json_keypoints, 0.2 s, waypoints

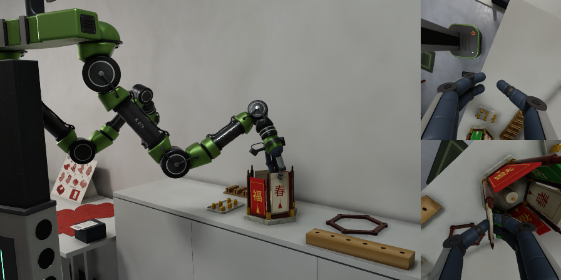R 417 -710 178, 24 -11 -97, 72 69 10, 0, tips 0 -8 145, 12 8 146, -12 7 147. L 522 -91 249, -9 2 -100, 100 1 -9, 19, tips 0 19 145, 12 -18 147, -12 -18 146. Base. Camera -938 -1103 509, 89 43 -14, 43 -90 -3
{"right": {"points": [388.4, -696.4, 294.0, 409.7, -716.5, 177.2, 424.0, -702.6, 179.1], "thumb": [0.0, -8.3, 144.9], "index": [11.5, 7.5, 146.4], "middle": [-11.5, 6.8, 146.9]}, "left": {"points": [533.6, -94.0, 368.3, 541.9, -91.3, 247.0, 502.8, -91.7, 250.7], "thumb": [0.0, 18.8, 145.3], "index": [11.5, -17.5, 146.8], "middle": [-11.5, -17.6, 146.3]}, "base": [0.0, 0.0, 0.000]}

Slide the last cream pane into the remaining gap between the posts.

{"right": {"points": [388.0, -696.8, 280.1, 409.4, -716.8, 163.3, 423.7, -702.9, 165.3], "thumb": [0.0, 6.8, 137.8], "index": [11.5, -4.8, 140.9], "middle": [-11.5, -7.4, 140.2]}, "left": {"points": [533.4, -94.3, 368.4, 541.7, -91.5, 247.1, 502.4, -91.9, 250.9], "thumb": [0.0, 18.9, 145.1], "index": [11.5, -17.6, 146.2], "middle": [-11.5, -17.7, 146.3]}, "base": [0.0, -0.1, 0.000]}
